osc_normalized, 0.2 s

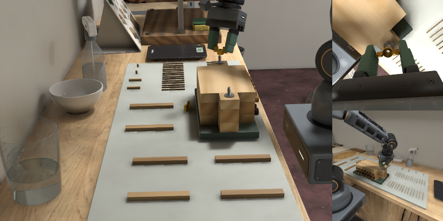R 355 -137 164, 22 33 -92, 83 -56 -1, 41. Base. Camera 480 1206 557, 2 -92 -40, -100 -1 -3

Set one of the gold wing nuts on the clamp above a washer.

[0.003, 0.004, -0.020, 0.000, 0.000, 0.000, 0.29, 0.000, 0.000, 0.000]
